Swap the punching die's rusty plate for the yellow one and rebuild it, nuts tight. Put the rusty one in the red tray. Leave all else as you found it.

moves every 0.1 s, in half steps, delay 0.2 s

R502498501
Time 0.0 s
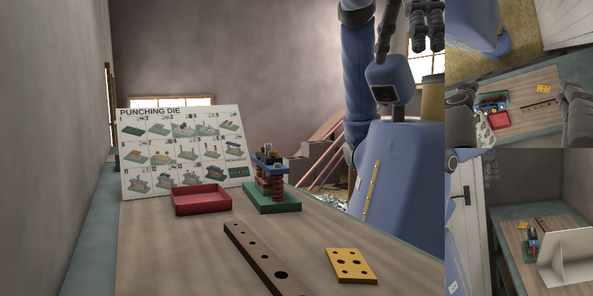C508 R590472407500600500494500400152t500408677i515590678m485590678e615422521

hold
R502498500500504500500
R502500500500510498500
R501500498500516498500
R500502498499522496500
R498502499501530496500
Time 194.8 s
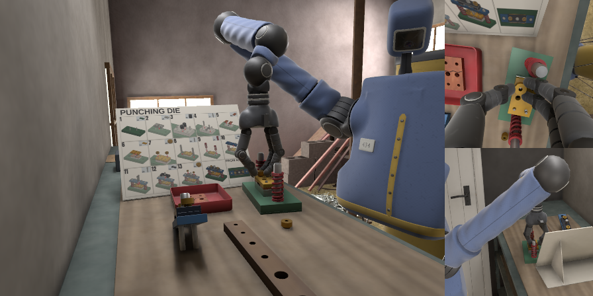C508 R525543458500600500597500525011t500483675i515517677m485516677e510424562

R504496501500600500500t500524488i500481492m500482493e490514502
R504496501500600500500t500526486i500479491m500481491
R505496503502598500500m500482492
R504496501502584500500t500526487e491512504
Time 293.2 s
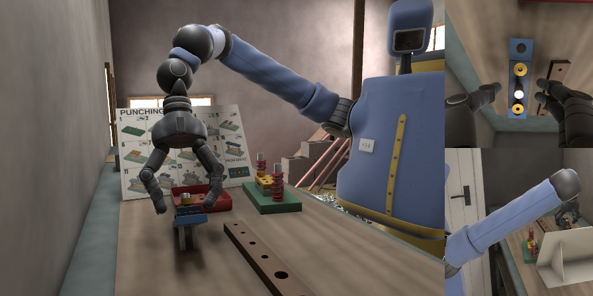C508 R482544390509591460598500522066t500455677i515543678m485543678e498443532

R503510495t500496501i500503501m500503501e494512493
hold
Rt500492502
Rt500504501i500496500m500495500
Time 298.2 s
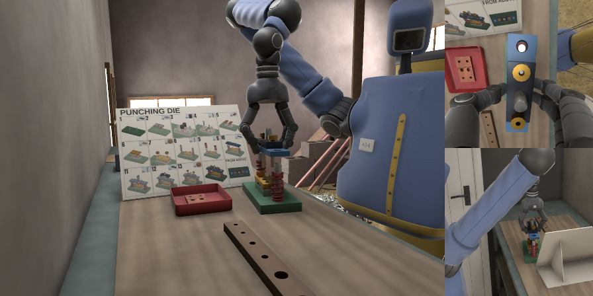C508 R530526451500600500599500514042t500468676i515532678m485532678e522411559

hold
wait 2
R503498497502500500500
R503506497506502499500e497502480
R501508498e499502480
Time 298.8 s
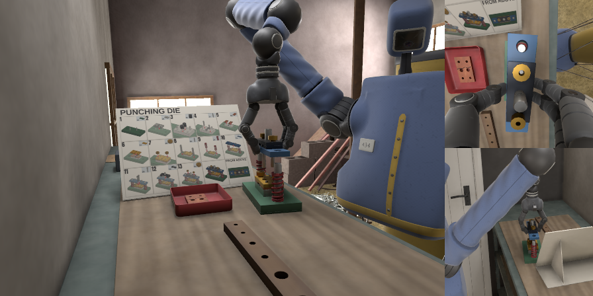C508 R530526451500600500599500514042t500468676i515532678m485532678e522411559

R501504498502500501500e499502486
R504502499e496504493
R504500499e497504497
R504498499e496506499
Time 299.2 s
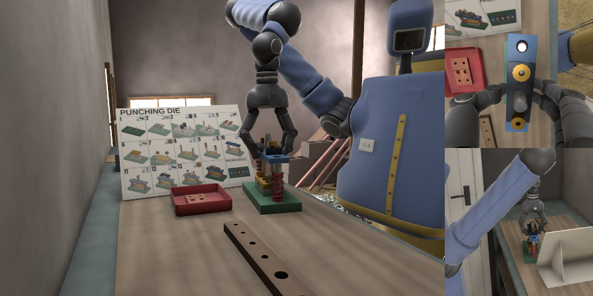C508 R530530451500600503599499513042t500468676i515532678m485532678e522411555

R504498499e495506497
Re497502497
hold
hold
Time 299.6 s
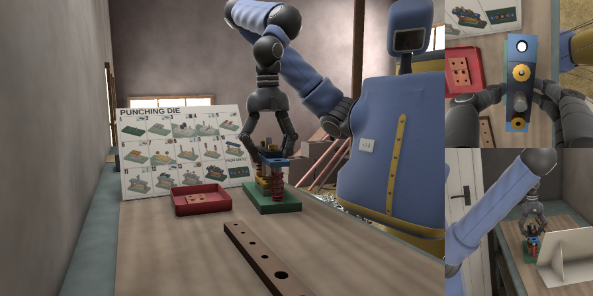C508 R530532451500600503599500514042t500468676i515532678m485532678e521412555

hold
R502488500
hold
hold
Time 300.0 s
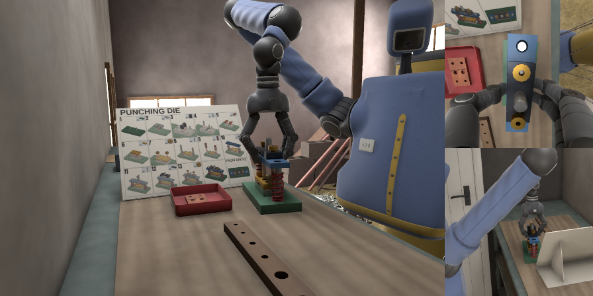C508 R530532451500600503599500514042t500468676i515532678m485532678e520412554

R504496499e499502496
R504504499e496506493
R502504500e494508493
R502500500e495506497
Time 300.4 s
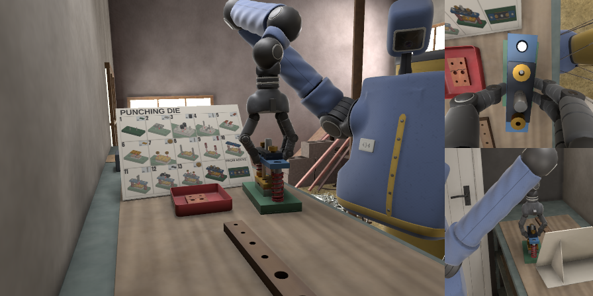C508 R530533451500600503599500514042t500468676i515532678m485532678e520413554

R502498500e498504499
R504498499e497504497
Re498504499
R502492500e500502500
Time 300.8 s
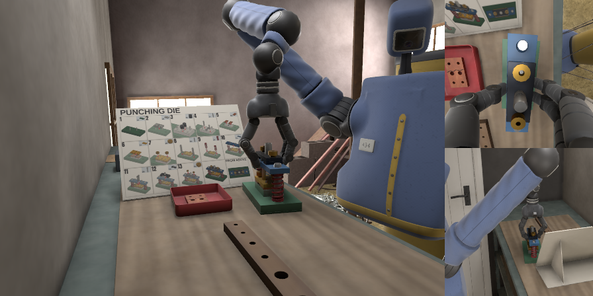C508 R530536451500600503599500514042t500468676i515532678m485532678e519414553

hold
hold
R502500500t500523492i500482494m500481494
Rt500508498i500494499m500493499
Rt500499500i500501500m500501500
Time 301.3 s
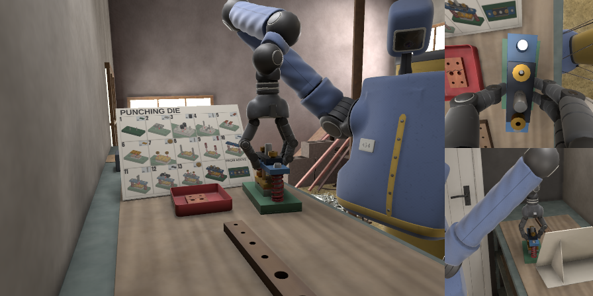C508 R530536451500600503599499514042t500468676i515532678m485532678e519414553

Rt500498500i500502500m500502500
Rt500497500i500503500m500503500
Rt500496500i500504500m500504500
Rt500491500i500509500m500508500
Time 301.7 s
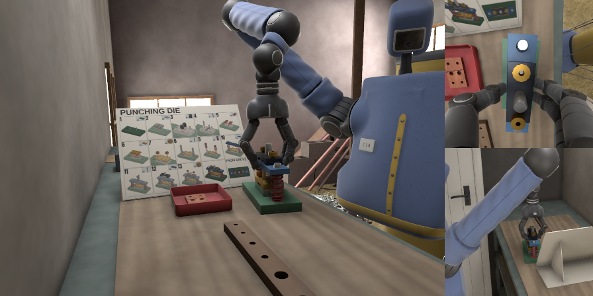C508 R530536451500600503599499514046t500466676i515535678m485535678e518414553

Ri500507500m500506500
Ri500504500
hold
R504496499t500496501i500504500m500504500
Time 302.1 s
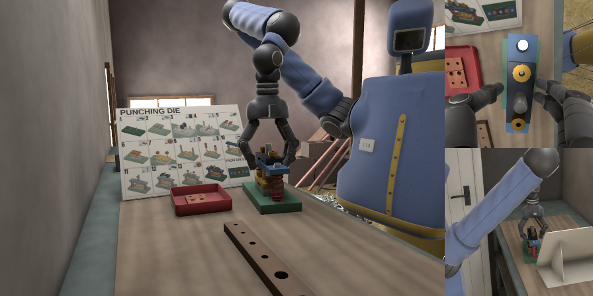C508 R530536451500600503599500514061t500458676i515542678m485541678e518414553

R504490499t500488501i500512500m500512500
R504482499t500480500i500520500m500520500
R504468499t500480500i500520500m500520500e515486511
R502452500e521480518
R502438500498500500500e524478523
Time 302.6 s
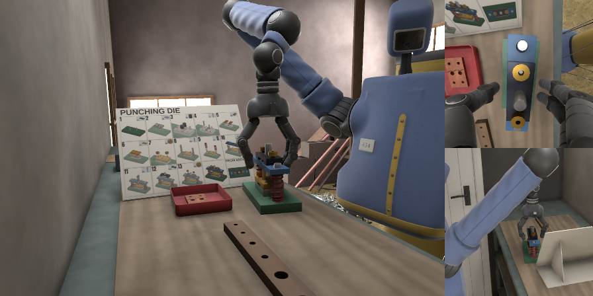C508 R530535451500600503599500514083t500446677i515552679m485552678e519414554

R504432499e525480525
R504434499498500500500e526480521
R502440500e523482519
R502446500e520484516
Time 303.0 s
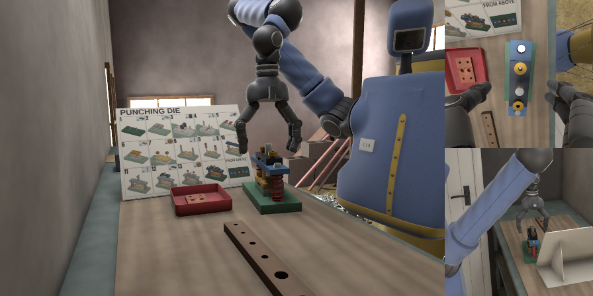C508 R530523451500600502599500514109t500433677i515565679m485565678e525409558

R502456500500500500500e517486512
R501462498
R504470499500500500500
R504480499
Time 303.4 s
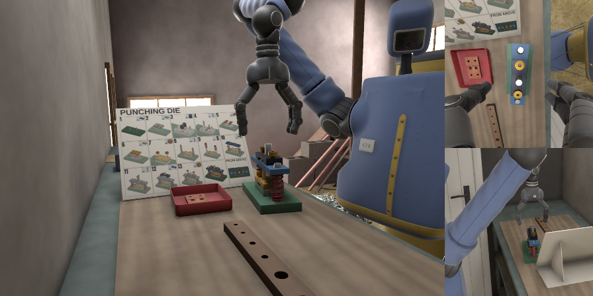C508 R530512451500600501599500514109t500433677i515565679m485565678e530405561

R502486500
hold
hold
hold
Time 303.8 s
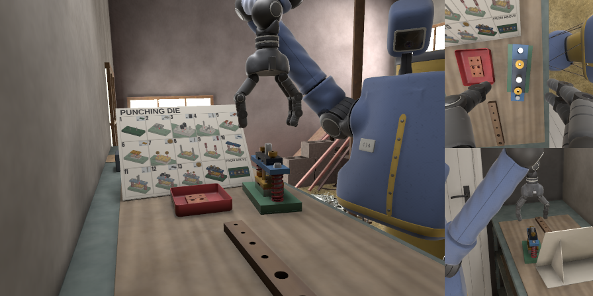C508 R530508451500600500599500514109t500433677i515565679m485565678e532404562

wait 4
R503498497
hold
hold
hold
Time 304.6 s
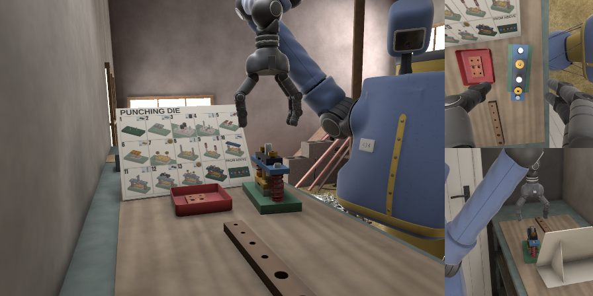C508 R530508451500600500599500514109t500433677i515565679m485565678e532403562

hold
hold
hold
hold
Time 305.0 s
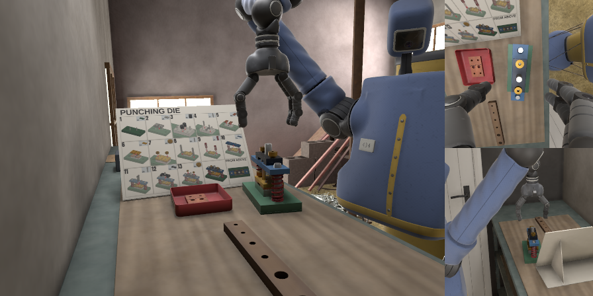C508 R530508451500600500599500514109t500433677i515565679m485565678e532403562

hold
hold
hold
hold
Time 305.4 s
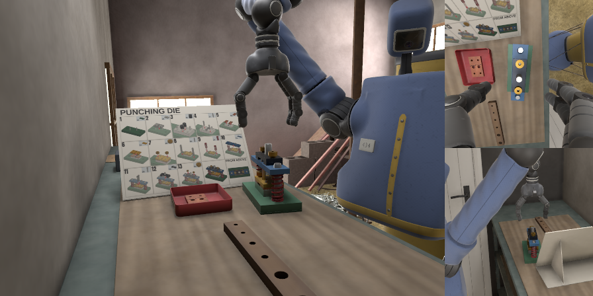C508 R530508451500600500599500514109t500433677i515565679m485565678e532403562

done
